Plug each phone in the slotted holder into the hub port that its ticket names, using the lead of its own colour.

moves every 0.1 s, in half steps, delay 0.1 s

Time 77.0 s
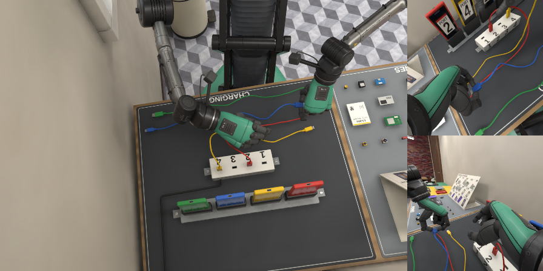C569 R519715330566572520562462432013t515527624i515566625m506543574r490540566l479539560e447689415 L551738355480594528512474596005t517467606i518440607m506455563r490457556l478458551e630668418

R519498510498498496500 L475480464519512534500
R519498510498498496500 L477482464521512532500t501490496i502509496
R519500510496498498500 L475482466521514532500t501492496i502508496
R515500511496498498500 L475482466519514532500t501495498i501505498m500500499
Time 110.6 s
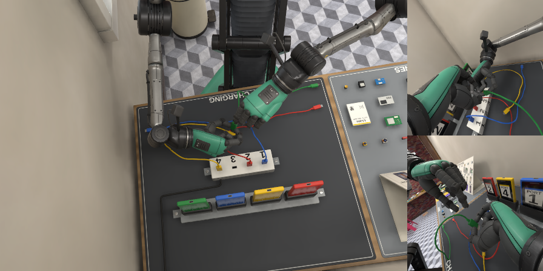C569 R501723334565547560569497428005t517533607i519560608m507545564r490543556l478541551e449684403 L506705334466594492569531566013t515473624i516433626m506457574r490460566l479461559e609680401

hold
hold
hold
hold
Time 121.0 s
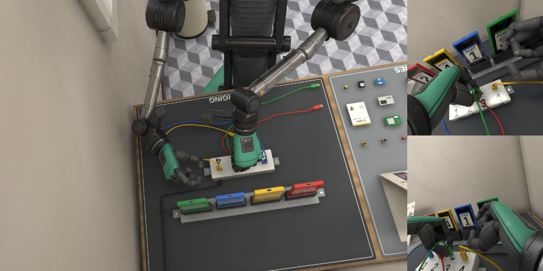C569 R478728303589537473490458410016t517525606i517569608m506543574r490540566l479539559e455689410 L500738311480598496479500598000t515464624i517445626m507455563r490457556l478458551e569687395

L500504502500502500500
L500504500500508500500
L500504500
L500506500
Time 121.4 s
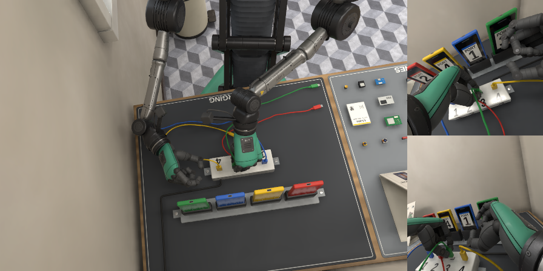C569 R478728303589537473490458410016t517525606i517569608m506543574r490540566l479539559e455689410 L500738311480598496480500598000t515464624i517445626m507455563r490457556l478458551e569687395

L500506500500496498500
L502508500500492498500
L502508502
L502510502502500500500
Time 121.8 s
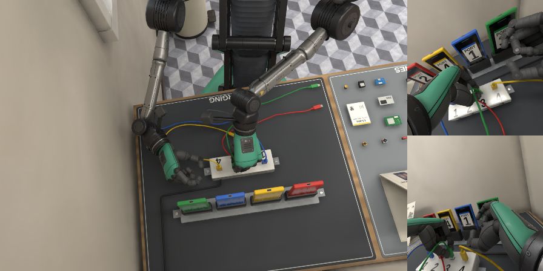C569 R478728303589537473490458410016t517525606i517569608m506543574r490540566l479539559e455689410 L500739311480598495478500598000t515464624i517445625m507455563r490457556l478458551e569687395

hold
hold
hold
hold
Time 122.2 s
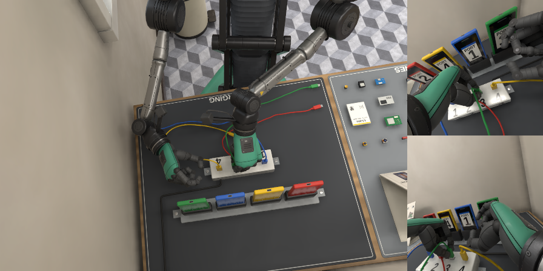C569 R478728303589537473490458410016t517525606i517569608m506543574r490540566l479539559e455689410 L500739311480598496479500598000t515464624i517445625m507455563r490457556l478458551e569687395

L504514502500500500500t501488496i501513495m500500501
L504518504t502479492i503521491r500500501
L507522505500502502500t503473488i505527486
L505524506502506502500
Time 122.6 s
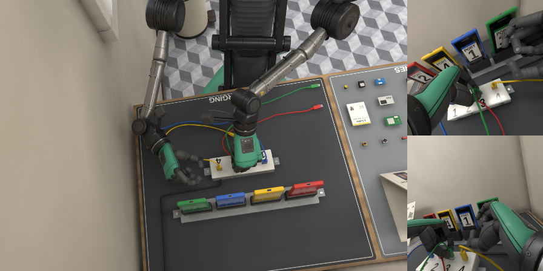C569 R478728303589537473490458410016t517525606i517569608m506543574r490540566l479539559e455689410 L500739311479598495479500598000t515463624i516446625m507455563r490457556l478458551e569687395

L504526504502506502500
L504528504m500500499r500500499
L506528503502496500500
L506528503502490498500
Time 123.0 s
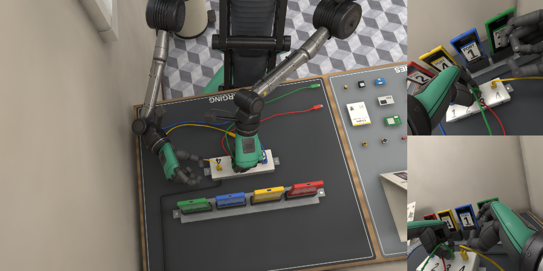C569 R478727303589537473490458410016t517525606i517569608m506543574r490540566l479539559e455689410 L500740311477597495482501598000t515463624i517446625m507455563r490457556l478458551e570688396

L506526503504494498500
L504522504504500498500
hold
L505520506502502500500
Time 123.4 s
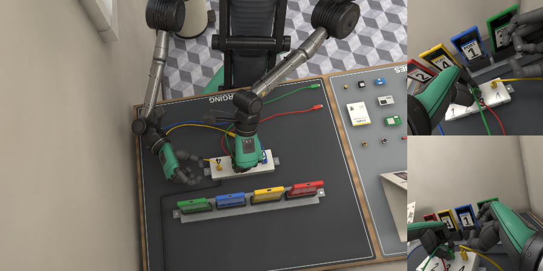C569 R478728303589537473490458410016t517525606i517569608m506543574r490540566l479539559e455689410 L500741311477597495479500598000t515463624i517446625m507455563r490457555l478458551e569688396

hold
hold
L504518504
L504514502
L502508500
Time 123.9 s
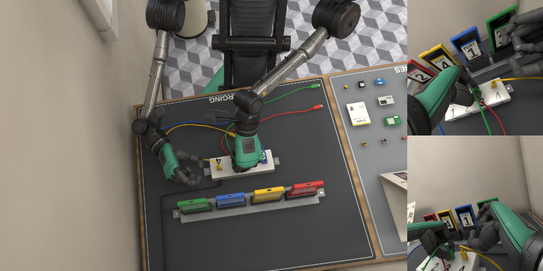C569 R478728303589537473490458410016t517525606i517569608m506543574r490540566l479539559e455689410 L500741311477597495480501598000t515463624i517446625m507455563r490457555l478458551e570688396

L502502500
L500500498
L500498498
hold
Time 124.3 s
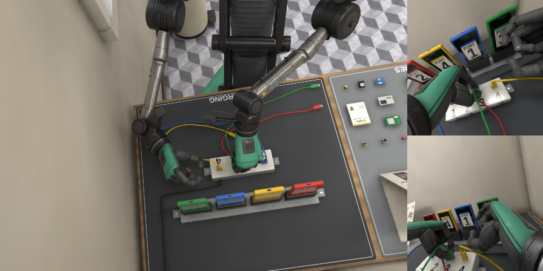C569 R478728303589537473490458410016t517525606i517569608m506543574r490540566l479539559e455689410 L500741311478597496480500598000t515463624i517446625m507455563r490457555l478458551e569688396

hold
Lt503476490i504524489m500500501r499500501
L500498500t502489495i502510495m500500502r500501504l501502502
Lt500504499i499494499m500501506r500502508l500501504
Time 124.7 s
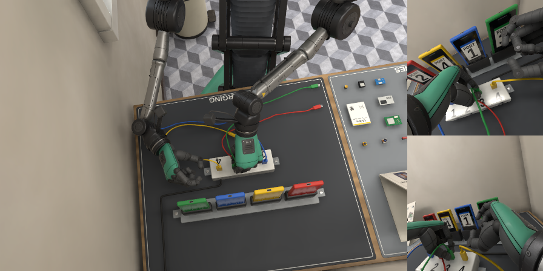C569 R478728303589537473490458410016t517525606i517569608m506543574r490540566l479539559e455689410 L500741311478597496480500598000t515463624i517446625m507455563r490457555l478458551e569688396

Lt500509500i498488500m500501506r500502506l500502505
Lt500510501i497487500r500501505l500501504
L502500500i498491501m500500502r500500504l500500502
Lt500503500i499497500m500500502r500500505l501500502
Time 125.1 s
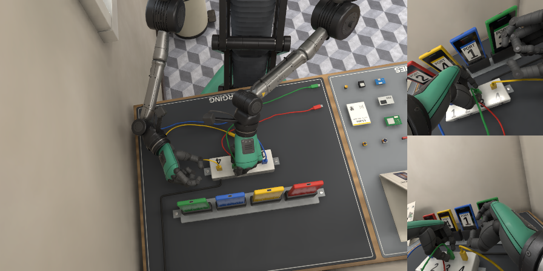C569 R478728303589537473490458410016t517525606i517569608m506543574r490540566l479539559e455689410 L500740311478597496480500598009t515470624i515436625m507456569r490460562l478461556e569688396

Lr500500505
Lt500499500i500501500m500500502r499500505l500500502
Lm499500502l500500502
L502498502
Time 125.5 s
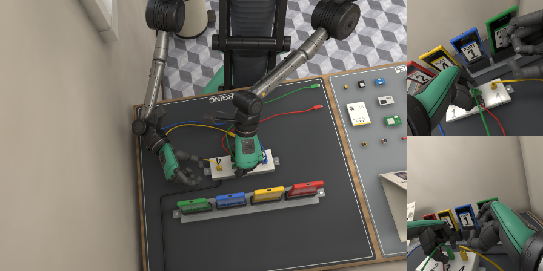C569 R478728303589537473490458410016t517525606i517569608m506543574r490540566l479539559e455689410 L500740311478597496480500598014t515473624i515433625m507456571r490460567l479461558e569688395

L502492502m500500502
L504480502m500500502
L506468501
L511454505r501500500e523494490
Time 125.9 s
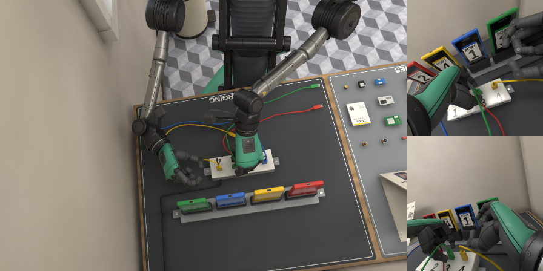C569 R478728303589537473490458410016t517525606i517569608m506543574r490540566l479539559e455689410 L501738311478597496480499598013t515473624i515433625m506456573r489460569l478461560e570688396

L511442513r501500498e537490483
L510438521e533492487
L507444528r500500498e526496494
L504454526r500500498e523496492
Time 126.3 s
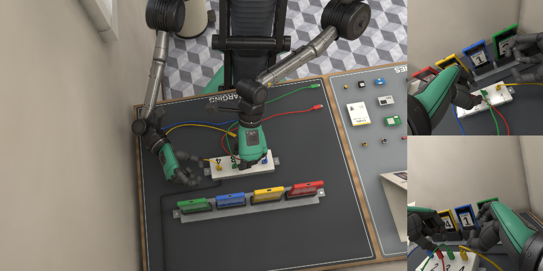C569 R478728303589537473490458410016t517525606i517569608m506543574r490540566l479539559e455688409 L503728313477597495480500598013t515473624i515433625m506456574r490460568l479461560e576687394

L502466520e519492488
L501482512e513494491
L500492504
L500500502
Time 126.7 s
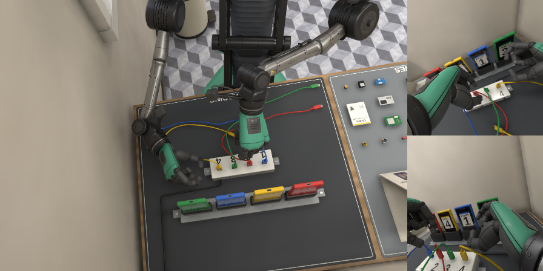C569 R478728303589537473490458410016t517525606i517569608m506543574r490540566l479539559e455688410 L503720317477597495480500598013t515473624i515433625m506456574r490460566l479461560e580686392

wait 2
Lt500501501i500498501
Lt500509502i500489502
Lt500523502i500475501
Lt500533499i500468498
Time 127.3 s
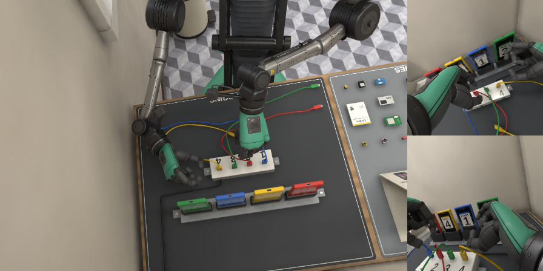C569 R478728303589537473490458410016t517525606i517569608m506543574r490540566l479539559e455688410 L503720318477597496480500598017t515475625i515430626m506456574r490460566l479461560e580686392

Lt500531497i500473497
hold
hold
hold
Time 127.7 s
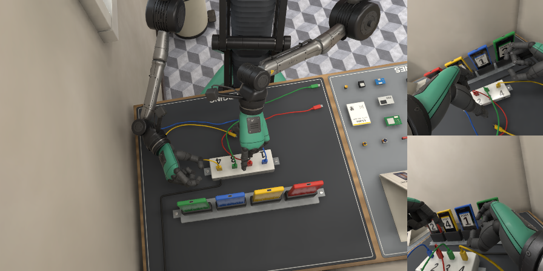C569 R478728303589537473490458410016t517525606i517569608m506543574r490540566l479539559e455688410 L503720318477597496480500598069t515510624i515396624m506456574r490460566l479461560e580686392

hold
hold
Rt500498505i498504507
Rt500487514i497516515
Rt500474517i498529516
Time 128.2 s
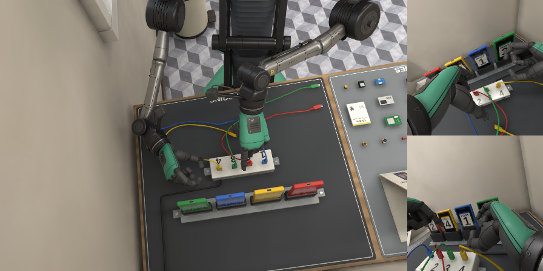C569 R478728303589537473490458410019t517524609i516571612m506543574r490540566l479539559e455688410 L503720318477597496480500598071t515512623i515396624m506456574r490460566l479461560e580686392

Rt500469512i500528509
Rt500476504
Rt498488499i501508498
Rt498494498
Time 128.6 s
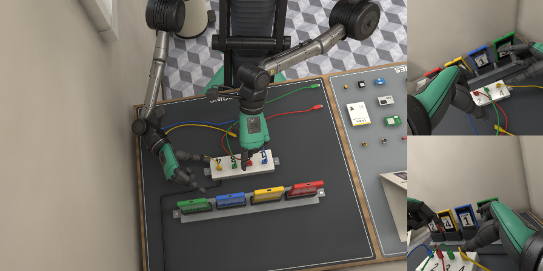C569 R478728303589537473490458410067t517491624i515603625m506543574r490540566l479539559e455688410 L503720318477597496480500598071t515512623i515396624m506456574r490460566l479461560e580686392

Rt498496499
Rt498496499
Rt499500500i499500500 Lt500497501i500501500
Rt500511501i500495500 L505500506500500498500t500489502i500506501
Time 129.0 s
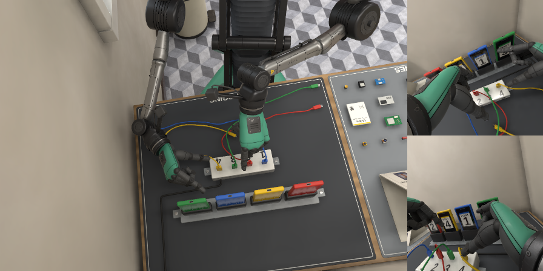C569 R478728303589537473490458410070t515487623i515601625m506543574r490540566l479539559e455688409 L503720318477597496480500598071t515512623i515396624m506456574r490460566l479461560e580686392

R500498502t501514501i500489500 L511500511t500485501i500511501
R503494506498498502500t500515501i500489500 L522502524502500496500t500486499i500509500
R507492509496494502500t500513500i500489500 L533504535501500494500t500490494
R509490511494492503500t500513500i500488500 L549506552501502492500t500490488i500507491
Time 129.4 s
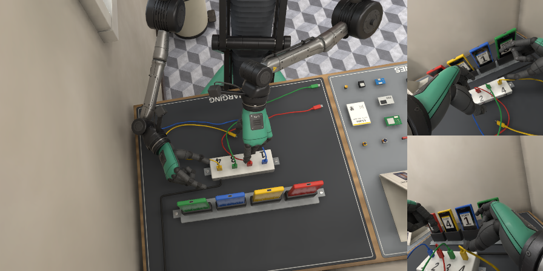C569 R478727303589537473491457410049t515502624i515590625m506543574r490540566l479539559e455689410 L507721321480598496480500598048t515496624i515410626m506456574r490460566l479461560e582686393

R509488513492490503500t500512500i500489500 L562508565503502490500t501490484i500509485
R509486515492490505500t500511500i500489500 L571508574503500488500t501491487i501510483
R510484517492488505500t500510500i500488500 L573508576503500486500t501488493i501509489e570494542
R512484517492488505500t500509500i500489500 L573510578503502486500t501490498i502510496
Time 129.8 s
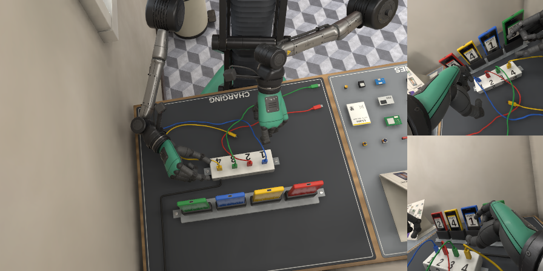C569 R480725306589539477498452412028t515517624i515576626m506543574r490540566l479539559e455689411 L520722334487599497480500598030t516484608i516421610m506456574r490460566l479461560e593687401

R509486515492488505500t500509500i500494500 L575510577505502486500t501490499i501510499
R509486515492488505500t500499500i500497499 L576514579505500486500t500499499i500501499
R509486515492488505500t500504499i500492498m500500499r500500499l500500499e486500505 L573518578503500486500t500497498i501505497m500500498r500500498l500500498
R512486517492488505500t500503500i500498500m500501500r500500501l500501500e483500508 L573526578503502486500t500502500i500504500m500500501r499500500l500501500
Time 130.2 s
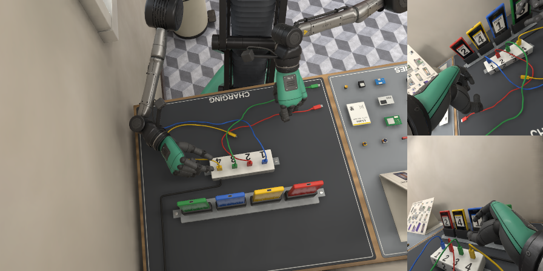C569 R482722309590541483507448415017t515523624i515568625m506543574r490540566l479539559e454689412 L535725350497600499481500598017t517475606i517430607m506456574r490460566l479461560e608684411

R510486517492488505500t500504500i500498500r499500500e482500506 L573530576505502488500t500499501i500504501m500500501r500500501
R509484515492488505500t501507499i501495499m500500498r500501498l500500498e484500505 L571536574505500488500t501498501i500502502l500500501
R511486515492488505500t500499500i499500500m500500501r500501500l500499500e484500505 L571540574503500486500t501496499i501504499m500500499r500499500l501499500
R511486515492488505500t499499500i499502500r500500501e484498505 L569542574503500486500t501490497i502510496m500500497r500500497l501499498
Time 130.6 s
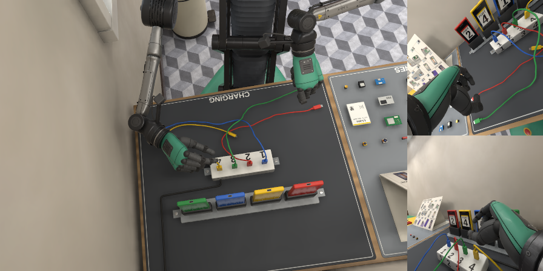C569 R484719313589543488516444419009t516529624i516562624m506544573r490540565l479539558e451689414 L551731365506600501482500598013t517473607i517434608m506456574r490460566l478461560e622677420

R510486517492488505500t499498501i499504501e484498503 L567540572503502488500t500500499i500502499m500501500r499500500l501500500
R509486515494490503500e484498503 L560536563503502490500t500501501i499497501m500500501r500500501
R507490511494492503500e484498503 L551532554501500490500l500500501
R507492507496494502500e486496501 L538522539501500492500
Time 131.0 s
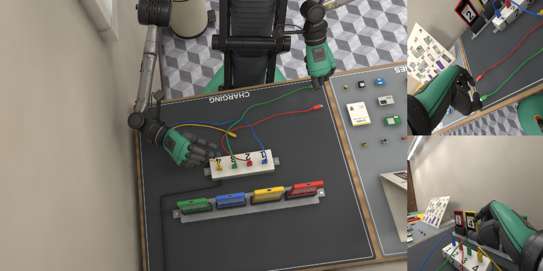C569 R486716315589545492523441423013t515527624i515566625m506544574r490540566l479538559e447689415 L563738378513599502483500599008t518470605i518438606m506457574r490460566l479461559e632667427

R503494506e486496499 L524514526
R500496504498498500500e490498499 L513508513502500498500
R500500502
hold
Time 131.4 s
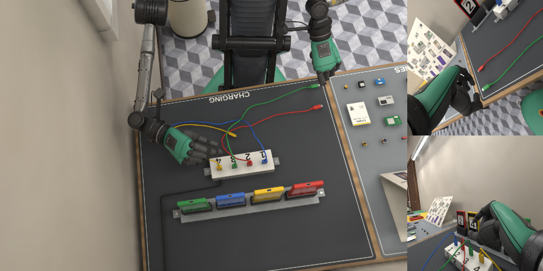C569 R487715317588546494526439425012t515528625i515566625m506544574r490540566l479538559e445688416 L569742384517599503483500599011t518471606i517435607m506457574r490460566l479461560e634663429

hold
hold
R504502502502498502500
R508506503505496506500
R517514507509494511500e504502500
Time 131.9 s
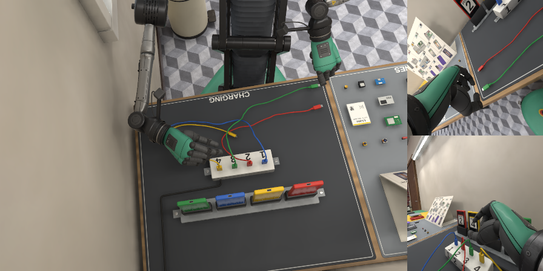C569 R487716317588547495527440425012t515528625i515566625m506544574r490540566l479538559e445689415 L569742384517599503483500599011t518471606i517435607m506457574r490460566l479461560e634663429

R523520508514492517500e510504499
R529528511518492524500e512504499
R529530511521494530500e512502501
R527536510523496536500e514502501
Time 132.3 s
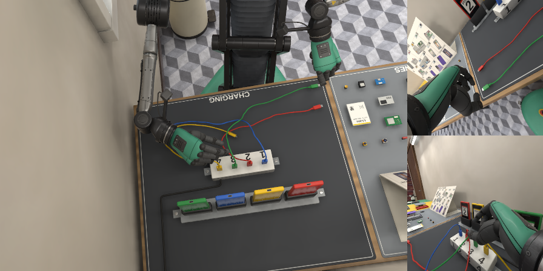C569 R492721319581558505539453421012t515528625i515566625m506544574r490540566l479538559e446689415 L569742384517599503483500599011t518471606i517435607m506457574r490460566l479461560e634663429

R521536506524500540500e514502499
R512534501522506542500e514504499
R506530495520512544500e516504501
R497524488516518545500e518504498
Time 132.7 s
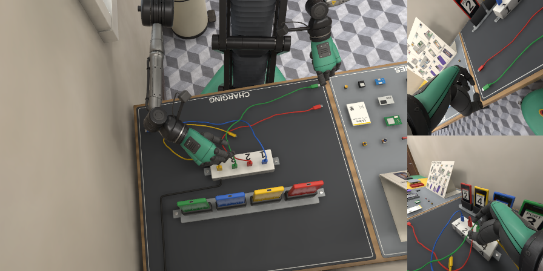C569 R495729321563576516547479414012t515528625i515566625m506544574r490540566l479538559e449689415 L569742384517599503483500599011t518471606i517435607m506457574r490460566l479461560e634663429

R488516481512522545500e516502499
R484506477506526542500e516502499
R480498474501528538500e516502501
R475490472497530534500i499502500e514502501
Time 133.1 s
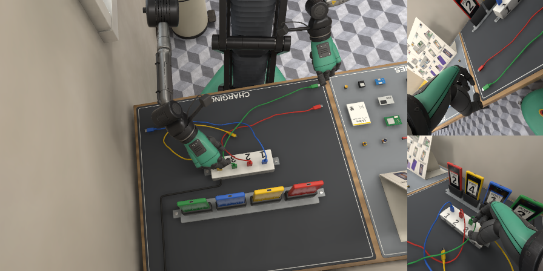C569 R492732317541590514536499407012t515528625i515565625m506544574r490540566l479538559e452690415 L569742384517599503483500599011t518471606i517435607m506457574r490460566l479461560e634663429

R475484472495528529500e512502499
R478482476494526523500i500501500
R482482482493522517500
R487486487495516512500i500499500
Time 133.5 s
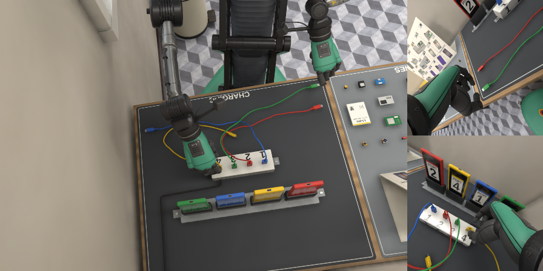C569 R486729311525597506517502402013t515527625i515567625m506544575r490540566l479538559e455690415 L569742384517599503483500599011t518471606i517435607m506457574r490460566l479461560e634663429

R493490493497508508500
R498496496
hold
hold
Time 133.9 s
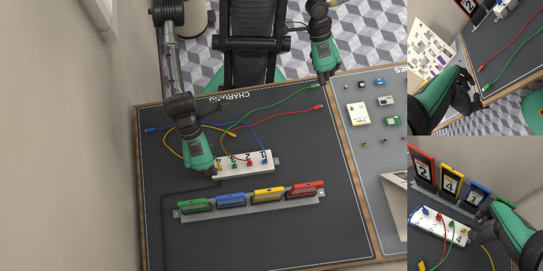C569 R485728310520598503512500401013t515527625i515566625m506544575r490540566l479538559e456691415 L569742384517599503483500599011t518471606i517435607m506457574r490460566l479461560e634663429

R500500500
hold
R502506502
R502516502e486500503
R506530503e476498502
R506538503e472496503
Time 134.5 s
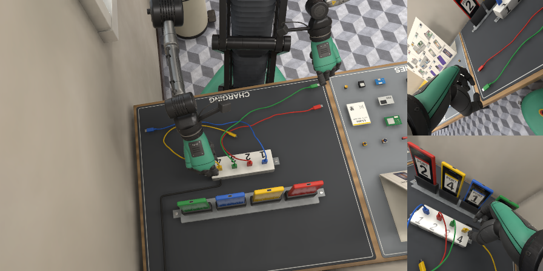C569 R485730310520598503512500401013t515527625i515566625m506544575r490540566l479538559e455691415 L569742384517599503483500599011t518471606i517435607m506457574r490460566l479461560e634663429

R509540505e474496500
R507540505500500498500e474494500
R506532503e480496498
R504524502e488496497
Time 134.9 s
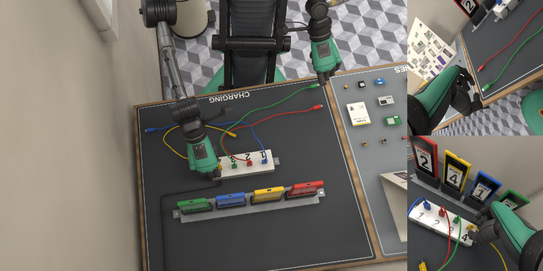C569 R487738311521598503512500401013t515527625i515566625m506544575r490540566l479538559e450690415 L569742384517599503483500599011t518471606i517435607m506457574r490460566l479461560e634663429

R502516500e494498499
R502508500
hold
hold
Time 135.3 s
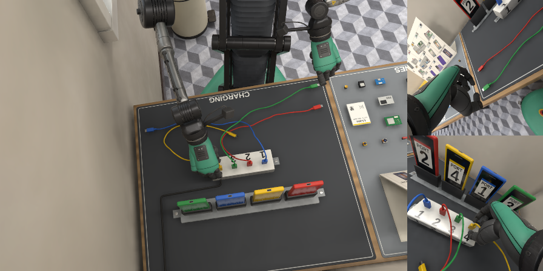C569 R487741311521598503512500401013t515527625i515566625m506544575r490540566l479538559e448689414 L569742384517599503483500599011t518471606i517435607m506457574r490460566l479461560e634663429

R500500500t500504500i500497500
Rt500506500i500495500
hold
Rt500505500i500495500
Rt500505500i500495500
